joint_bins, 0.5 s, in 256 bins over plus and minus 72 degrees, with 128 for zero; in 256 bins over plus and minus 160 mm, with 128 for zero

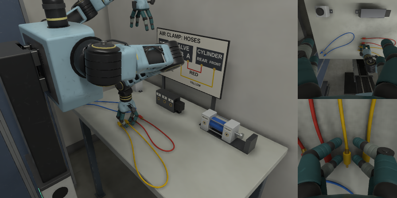R joints 84 -2 -125 97 77 -57 -65, 304 47 20, 0 -1 -100, -99 16 0, 17, tips 19 -17 131, 19 17 131, -19 17 131, -19 -17 131. L joints 106 31 -76 70 -84 115 -49, 535 196 446, 0 0 -100, 0 -100 0, 112, tips 19 66 131, 19 -66 131, -19 -66 131, -19 66 131. Torso joints 832. Base. Camera -168 -715 645, 55 68 -48, 77 -64 -3

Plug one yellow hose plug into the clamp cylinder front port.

128 127 127 127 129 129 127 0 128 136 128 128 121 128 128 127 128 128 129 128 128 128 128 127 128 128 127 255 128 128 128 128 128 128 128 128 128 128 128 128 128 128 128 128
